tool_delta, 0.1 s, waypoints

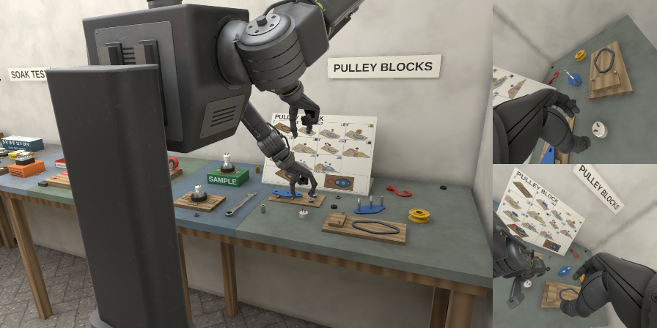R 143 234 954, 0 100 0, 79 0 62, 25, tips 12 14 104, 13 65 105, 5 37 62, -8 34 55, -18 32 50. L 160 466 1056, 0 100 0, -98 0 -19, 41, tips 13 -13 105, 20 -66 105, 5 -66 105, -8 -34 55, -18 -33 50. Base. Camera 543, -2 32 95, 100 5 0

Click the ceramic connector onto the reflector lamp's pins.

R500500500500500499501t500500500i500500500m500500500r500499499l500500498 L510498550500500460501t500500500i500500500m500500500r500500499l500500500 B500500500
